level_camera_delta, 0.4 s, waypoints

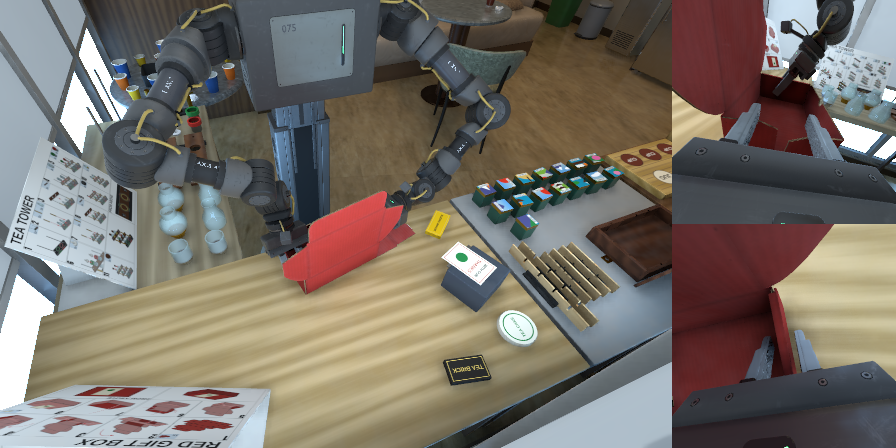R -98 748 509, 25 88 -40, -84 0 -54, 30. L 76 708 637, -84 7 -54, -54 1 84, 64. Base. Camera 787, 0 74 67, 100 -1 0

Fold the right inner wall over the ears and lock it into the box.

R500501499501500500470 L532476520502500499502 B500500500
